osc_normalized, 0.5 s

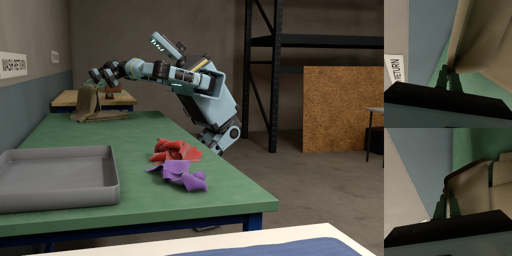R 758 -151 200, 84 14 -53, -52 -9 -85, 9. L 720 57 200, 83 14 -53, -52 -10 -85, 7. Base. Camera 1164 2336 339, -42 -89 -17, -91 42 1

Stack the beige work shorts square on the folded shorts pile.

[-0.177, -0.035, -0.157, -0.009, 0.034, 0.002, 0.90, -0.179, -0.025, -0.159, -0.005, 0.030, 0.011, 0.92, 0.000, 0.000, 0.000]
